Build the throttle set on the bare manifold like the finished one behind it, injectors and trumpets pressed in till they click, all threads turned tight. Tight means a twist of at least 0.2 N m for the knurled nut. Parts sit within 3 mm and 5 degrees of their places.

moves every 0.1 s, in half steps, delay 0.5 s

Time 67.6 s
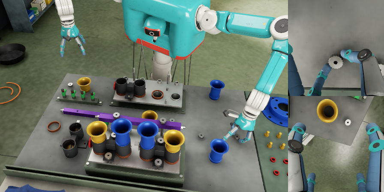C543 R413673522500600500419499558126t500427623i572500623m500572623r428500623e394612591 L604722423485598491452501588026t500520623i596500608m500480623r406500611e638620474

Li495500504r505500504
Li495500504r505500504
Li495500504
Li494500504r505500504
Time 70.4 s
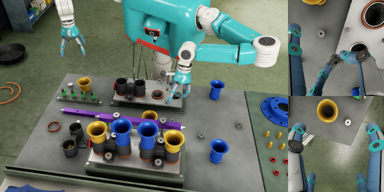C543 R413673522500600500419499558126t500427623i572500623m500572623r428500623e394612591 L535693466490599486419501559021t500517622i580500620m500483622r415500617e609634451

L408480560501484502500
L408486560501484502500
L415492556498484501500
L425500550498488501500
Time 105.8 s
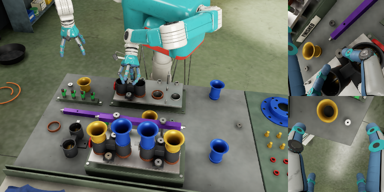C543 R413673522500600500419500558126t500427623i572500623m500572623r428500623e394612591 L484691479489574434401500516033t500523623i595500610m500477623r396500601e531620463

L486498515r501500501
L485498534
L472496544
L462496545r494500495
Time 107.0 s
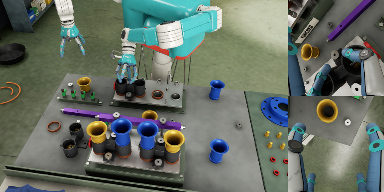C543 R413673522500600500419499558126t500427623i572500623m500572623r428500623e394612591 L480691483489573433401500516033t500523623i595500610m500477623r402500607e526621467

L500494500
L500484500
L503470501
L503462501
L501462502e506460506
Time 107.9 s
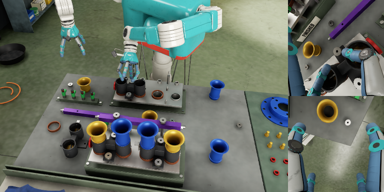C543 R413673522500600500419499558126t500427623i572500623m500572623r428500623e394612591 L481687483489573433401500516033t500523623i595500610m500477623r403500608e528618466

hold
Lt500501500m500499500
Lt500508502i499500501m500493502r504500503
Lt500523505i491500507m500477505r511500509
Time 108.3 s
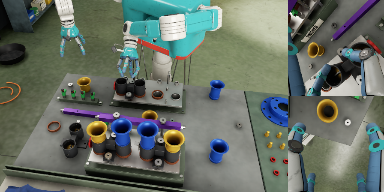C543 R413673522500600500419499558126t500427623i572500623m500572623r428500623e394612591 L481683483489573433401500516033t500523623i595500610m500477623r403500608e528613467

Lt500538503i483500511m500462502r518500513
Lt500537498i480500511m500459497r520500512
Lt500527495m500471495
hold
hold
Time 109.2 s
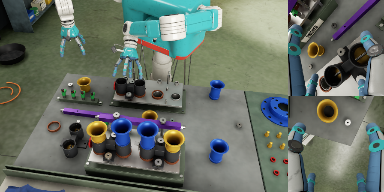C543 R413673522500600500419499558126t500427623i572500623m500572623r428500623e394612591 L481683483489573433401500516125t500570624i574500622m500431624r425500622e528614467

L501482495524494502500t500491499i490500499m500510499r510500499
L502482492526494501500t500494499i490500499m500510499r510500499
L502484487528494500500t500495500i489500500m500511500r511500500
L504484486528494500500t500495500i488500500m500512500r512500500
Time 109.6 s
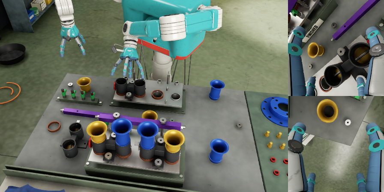C543 R413673522500600500419499558126t500427623i572500623m500572623r428500623e394612591 L481683483490574434401500516126t500570624i570500623m500431624r430500623e529613466

L503486485528494500500t500494500i487500500m500512500r512500500
L503486485528494500500t500493500i488500500m500512500r512500500
L503486485528492500500t500492500i488500500m500512500r512500500
L503488485528494500500t500491500i488500500m500512500r512500500
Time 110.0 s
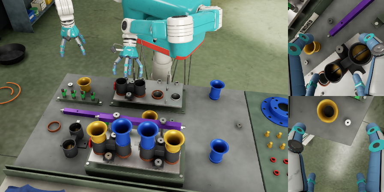C543 R413673522500600500419500558126t500427623i572500623m500572623r428500623e394612591 L481680482491584446401497512101t500558623i557500623m500443623r443500623e535613462

L502490483528494500500t500491500i488500500m500512500r512500500
L502492483528494500500t500488500i489500500m500511500r512500500
L504496484527494498500t500488500i495500500m500505500r505500500
L503502485527496498500t500488500i496500500m500504500r505500500
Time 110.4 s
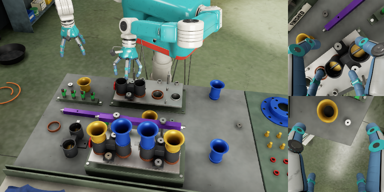C543 R413673522500600500419500558126t500427623i572500623m500572623r428500623e394612591 L482677479493594468400495506077t500549623i541500623m500459623r458500623e546615455

L502508487529496497500t500496499i494500498m500506498r506500498
L502512492529494497500t500486494i476500489m500525489r525500489
L501514495527494498500t500496500i499500500m500502500r502500500
L501514497527496498500t500488496i487500494m500513494r514500494
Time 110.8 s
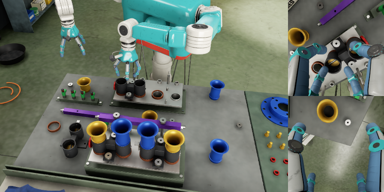C543 R413673522500600500419499558126t500427623i572500623m500572623r428500623e394612591 L482676475494599488400494500052t500537623i528500623m500472623r472500623e552618452

L502516499529496497500t500502503i511500505m500488505r488500505
L502516499527498498500
L502518499518498499500r488500504
L501520502
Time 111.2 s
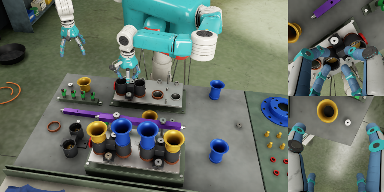C543 R413673522500600500419499558126t500427623i572500623m500572623r428500623e394612591 L482678473496599510400497495024t500524620i514500619m500486619r486500619e555625449

L502524503t500501500
L501530502
L503536501i501500500
L501536502
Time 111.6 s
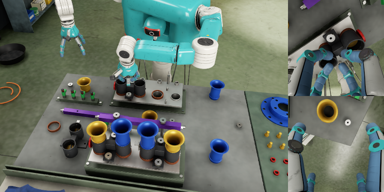C543 R413673522500600500419499558126t500427623i572500623m500572623r428500623e394612591 L483682473497596529400499492032t500523623i521500622m500478623r479500623e556631449

L501532502
L501530502
L501522502
L501516502
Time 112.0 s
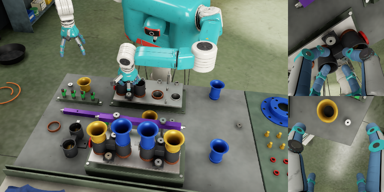C543 R413673522500600500419499558126t500427623i572500623m500572623r428500623e394612591 L483689473497595531400500492036t500525623i524500623m500475623r475500623e556635449

hold
L501500502
hold
hold
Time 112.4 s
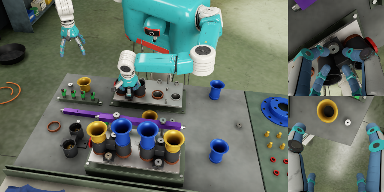C543 R413673522500600500419499558126t500427623i572500623m500572623r428500623e394612591 L483697473497595531400500492036t500525623i525500623m500475623r475500623e556639449

L501510502
L501522502
L502524503
L502520503500498500500
L502510503502488499500
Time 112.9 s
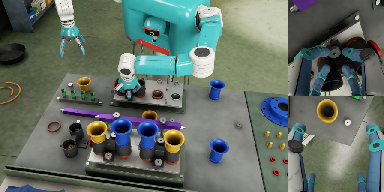C543 R413673522500600500419499558126t500427623i572500623m500572623r428500623e394612591 L482698473497595531400500492036t500525623i525500623m500475623r475500623e556639449

L502502503500478500500t500496500i496500500m500505500r504500500
L502500503500484500500t500490500i495500500r509500500
Lt500495500i495500500m500506500r504500500
Lt500495500i495500500m500506500r505500500
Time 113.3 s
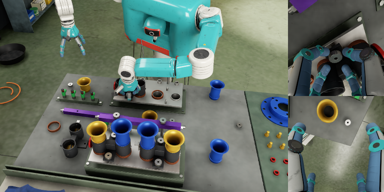C543 R413673522500600500419499558126t500427623i572500623m500572623r428500623e394612591 L483703473497595531400500491036t500525623i525500623m500475623r475500623e556642449

Lt500501500i495500500m500506500r499500500
Lt500492496i489500495m500510495r511500495
L501498502498506501500t500478487i471500481m500528481r529500481
L498498501498532501500t500475484i468500477m500531477r533500477
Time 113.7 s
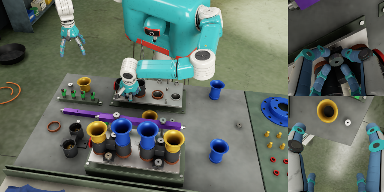C543 R413673522500600500419499558126t500427623i572500623m500572623r428500623e394612591 L483704473494595531402500481027t500519623i521500623m500479623r481500623e557643449

L498496501500560500500t500477486i470500480m500528480r531500479
L498496501500574500500t500476485i470500479m500529479r532500478
L498496501500572500500m500530478r532500477
L498496501500554500500i469500478
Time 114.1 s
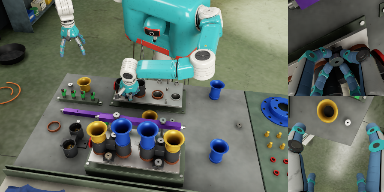C543 R413673522500600500419499558126t500427623i572500623m500572623r428500623e394612591 L483704473494595531402500481022t500518623i518500623m500484623r482500623e557643449

L501494502500534500500
L501494502501518502500
L501496502500510500500
L501496502500504500500t500475483i467501476m499532475r534501474
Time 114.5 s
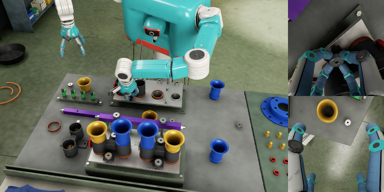C543 R413673522500600500419499558126t500427623i572500623m500572623r428500623e394612591 L482704473508595530403500525020t500517622i517500622m500484622r483500622e549643452

Lt500472481i464501472m499535471r537501470
Lr537501470
Lr537501470
Lt500478486i471501480m499529479r530501479
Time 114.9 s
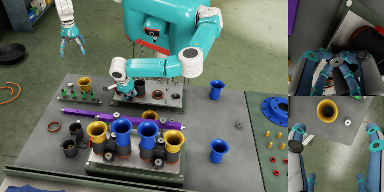C543 R413673522500600500419499558126t500427623i572500623m500572623r428500623e394612591 L482704473515595527412500547020t500517622i517500622m500484622r483500622e546643453

Lt500492496i489500495m500511495r512500495
Lt500501500i501500500m500499500r499500500
Lt500502500i502500500m500498500r498500500
L501496502500498500500t500503500i502500500m500497500r497500500
Lt500503500i503500500m500497500r497500500
Lt500504500i504500500m500494500r496500500
Lr496500500
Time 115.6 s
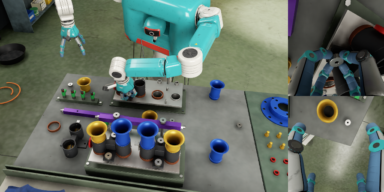C543 R413673522500600500419499558126t500427623i572500623m500572623r428500623e394612591 L482704473515595527412500548022t500518623i519500623m500483623r482500623e546643453

L503498501500492500500
L503498501500460500500t500501500
L504498502500428500500r497500501
L505498501500414500500r496500501
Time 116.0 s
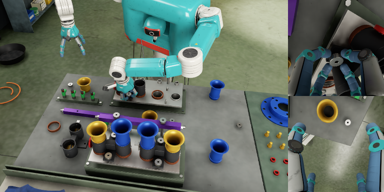C543 R413673522500600500419499558126t500427623i572500623m500572623r428500623e394612591 L482704473515595527412500547030t500522623i522500623m500479623r478500623e546643453

L505498504500416500500t500496500i497500500m500504500r501500501
L503498505499450498500t500490500i491500500m500510500r503500501e523490491
L501498502499484498500t500496500m500505500
Lt500500501i496500500m500505500r504500500
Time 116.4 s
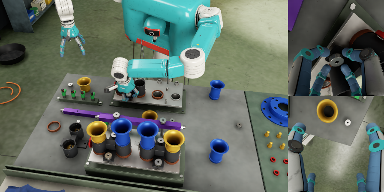C543 R413673522500600500419499558126t500427623i572500623m500572623r428500623e394612591 L482704473506595531402500520035t500524623i524500623m500476623r478500622e551643451

Lt500502500i501500500m500504500r505500500
Lt500492496i489500495m500510495r510500495
L501498502498506501500t500480489i473500484m500525484r526500484
L498498501500532500500t500473484i464500474m500534474r534500474
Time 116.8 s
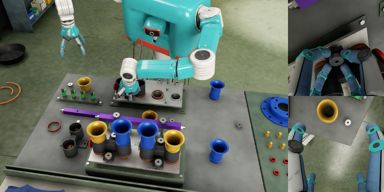C543 R413673522500600500419499558126t500427623i572500623m500572623r428500623e394612591 L482704473495595531402501481024t500519623i519500623m500482623r480500623e557642449

L498496501501560502500t500475484m500533474r534500474
L498496501501574502500m500533474
L499498503500572500500t500474483i465500472m500535472r531500478
L499498503500554500500t500476484i466500474m500533474r529500480
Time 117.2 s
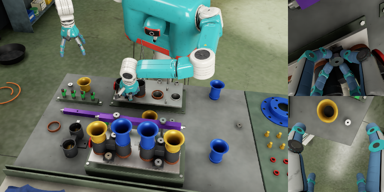C543 R413673522500600500419499558126t500427623i572500623m500572623r428500623e394612591 L483704473495595531402500482021t500518622i517500623m500484622r482500623e557642449

L501498502498534501500t500474482i464500472m500535471r530500478
L501498502498518501500t500471479i461500467m500538466r534500474
L501498502500510500500t500469476i459500461m500540461r536500469
Lt500468474i458500459m500541458r538500466
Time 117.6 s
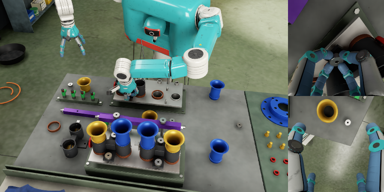C543 R413673522500600500419499558126t500427623i572500623m500572623r428500623e394612591 L482704473510595530405500531019t500517622i517500622m500484622r485500620e549642452

Lm500541459r538500467
L502498503498500501500
hold
Lt500474482i464500472m500535471r531500477
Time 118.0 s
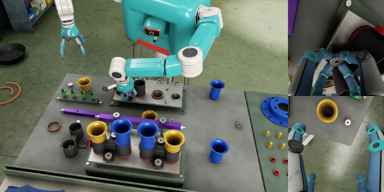C543 R413673522500600500419499558126t500427623i572500623m500572623r428500623e394612591 L482704473515595528412500547019t500517622i516500622m500485622r485500620e546642453

Lt500490495i486500493m500514493r512500494
Lt500501500i501500500m500499500r499500500
Lt500502500i502500500m500498500r498500500
L501498502498498501500t500503500i502500500m500497500r496500501
Lt500503500i503500500m500497500r495500501
Lr494500501
Lr495500501
L503498501500492500500m500499499
L503498501500460500500t500501500i502500500m500497500r498500501
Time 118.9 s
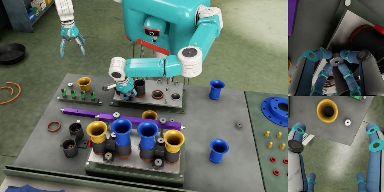C543 R413673522500600500419499558126t500427623i572500623m500572623r428500623e394612591 L482704473515595528412500548025t500520623i519500623m500482623r485500620e546642453

L503496501500428500500t500502500i502500500m500496500r498500501
L505496501500414500500i502500500
L506498503500416500500t500497500i497500500m500503500r500500502
L504498502500448500500t500495501r506500502
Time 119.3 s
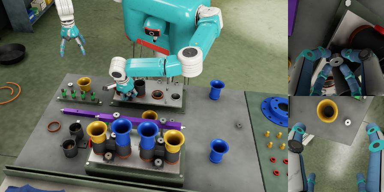C543 R413673522500600500419499558126t500427623i572500623m500572623r428500623e394612591 L482704473515595527411500546029t500522623i522500623m500480623r479500621e547642453

Li496500500r502500501
Lt500495500i496500500m500504500r505500500
Lt500501499i496500500m500504500r500500499
Li501500500m500504500
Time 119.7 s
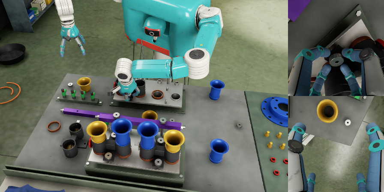C543 R413673522500600500419499558126t500427623i572500623m500572623r428500623e394612591 L483704473499595531400500496034t500524623i523500623m500476623r479500622e556642449

L501498502500506500500t500492497i491500497m500508497r510500496
L498498501500532500500t500478489i473500483m500525484r529500483
L498496501498560501500t500471482i464500472m500534473r538500472
L498496501498574501500i465500473
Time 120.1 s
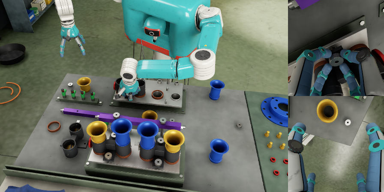C543 R413673522500600500419500558126t500427623i572500623m500572623r428500623e394612591 L483704473494595531402500481025t500519624i520500623m500481623r481500624e557642449

L498498501500572500500t500474483i467500475m500532474r534500474
L499500503500554500500t500474482i466500474m500534473r531500477
L501498502500534500500t500473481i465500472m500535471r533500475
L501498502500518500500t500470478i462500468m500537466r535500471
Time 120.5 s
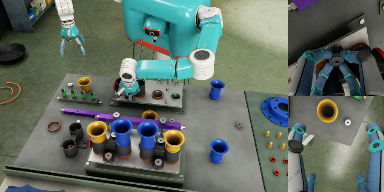C543 R413673522500600500419499558126t500427623i572500623m500572623r428500623e394612591 L483704473499595531400500497020t500518623i517500622m500484622r483500622e554643450

L501498502498510501500t500468475i460500464m500539462r538500467
hold
L503498501498502501500
Li461499465m500539463r537499468
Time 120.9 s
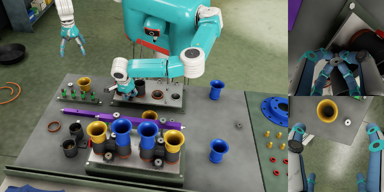C543 R413673522500600500419499558126t500427623i572500623m500572623r428500623e394612591 L482704473513595529409500542019t500517623i517500622m500484622r486500621e547643453

hold
Lt500475483i468499476m501533474r530499478
Lt500491495i487500494m500513493r512500494
Lt500501500i501500500m500499500r499500500
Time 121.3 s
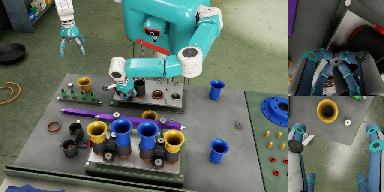C543 R413673522500600500419499558126t500427623i572500623m500572623r428500623e394612591 L482704473515595528412500548019t500517622i516500621m500484622r486500621e546643453

Lt500502500i502500500m500498500r498500500
Lt500503500i502500500m500497500r496500501
L502500503500498500500t500503500i503500500m500497500r495500501
Lt500504500i505500500m500495500r492500502
L501498502m500495500r490500502
L501498502498492501500i503500501r491500502
L503496501498462501500t500501500i502500501r496500501
L504498502500428500500m500499501r497500501
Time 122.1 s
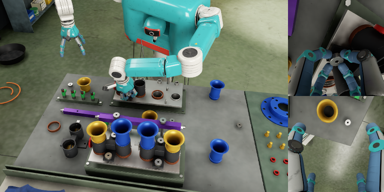C543 R413673522500600500419499558126t500427623i572500623m500572623r428500623e394612591 L482704473515595527412500547026t500521623i519500622m500481622r485500620e546643453

L504498502500412500500
L505498504500416500500t500496500i496500500m500503500r501500501
L502500503500448500500t500495500i495500500m500505500r508500501
Lt500495500i495500500m500505500
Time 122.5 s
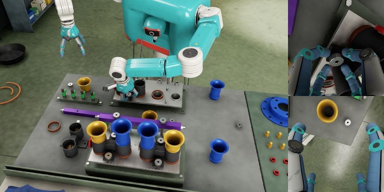C543 R413673522500600500419499558126t500427623i572500623m500572623r428500623e394612591 L482704473513595528409500541034t500524623i524500623m500476623r477500622e548643452

Lt500495500i495500500m500505500r505500500
Lt500495500i495500500m500505500r500500499
L503496501t500494497i490500496m500510496r512500495
L503496501500506500500t500481489i472500483m500527483r531500481
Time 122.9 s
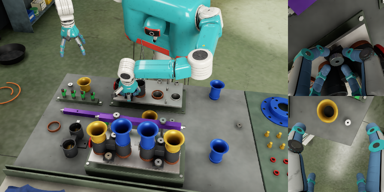C543 R413673522500600500419499558126t500427623i572500623m500572623r428500623e394612591 L483704473495595531401500484032t500522623i523500623m500477623r477500623e557643449

L501496502500532500500t500477485i468500477m500531478r535500476
L498496501500560500500t500479487i471500480m500527481r532500478
L498496501500574500500t500476484i469500477m500529478r535500474
L498496501500572500500t500474482i466500474m500533474r538500470
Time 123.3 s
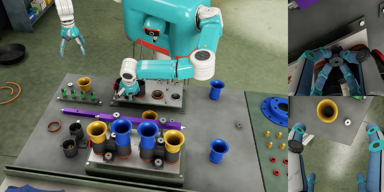C543 R413673522500600500419499558126t500427623i572500623m500572623r428500623e394612591 L482704473494595531402500481023t500518624i519500624m500482624r481500624e557643449

L499496503501554502500t500472479i463500469m500536469r541500465
L501496502501534502500t500472479i463500468r541500464
L501496502500520500500t500472479i462500468m500537468
L503496501500510500500t500471478i461500466m500537466r541500462
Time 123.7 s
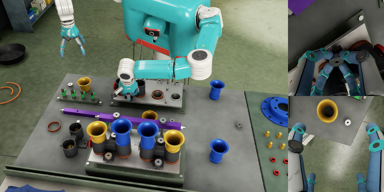C543 R413673522500600500419499558126t500427623i572500623m500572623r428500623e394612591 L482704473504595531401500511020t500517623i517500622m500484622r483500623e551643451

L503494501m500538465r542500461
L503494501500502500500
hold
hold
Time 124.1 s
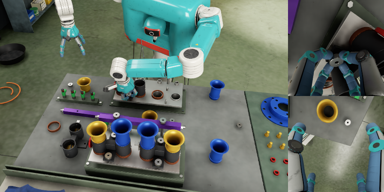C543 R413673522500600500419499558126t500427623i572500623m500572623r428500623e394612591 L482704473514595528411500545019t500517622i517500622m500484622r483500623e546643453

Lt500483491i476500486m500523486r526500485
Lt500499500i499500500m500501500r501500500
Lt500501500i501500500m500499500r499500500
L503496501500498500500t500502500i502500500m500498500r498500500
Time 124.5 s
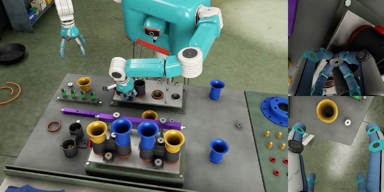C543 R413673522500600500419499558126t500427623i572500623m500572623r428500623e394612591 L482704473515595527412500548019t500517622i517500622m500484622r483500623e546643453

Lt500503499i502500499m500497499r497500499
Lt500504499i504500499m500494499r494500499
Lt500505499i504500500m500494500
L501498502500492500500t500503501
L503498501500460500500t500501501i502500501
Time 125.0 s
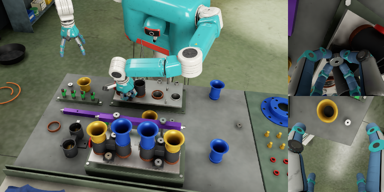C543 R413673522500600500419499558126t500427623i572500623m500572623r428500623e394612591 L482704473515595527412500547024t500520623i520500623m500482623r481500624e546643453

L504498502498428501500m500499501r499500501
L504498502498412501500m500499501r498500501e551492480
L505500504500416500500t500496500i497500500m500503500r501500501
L502500503500448500500t500495500i490500500m500510500r503500501
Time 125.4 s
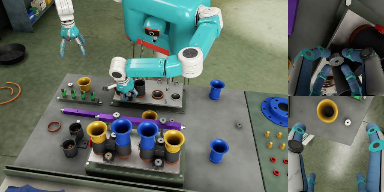C543 R413673522500600500419499558126t500427623i572500623m500572623r428500623e394612591 L482704473515595528411501545035t500525622i523500622m500477622r476500623e547643453

L501498502t500495500i495500500m500505500r504500500
Lt500495500i495500500m500505500r505500500
L501496502t500495500i500500499m500504500r505500500
Lt500493497i489500495m500510496r510500496
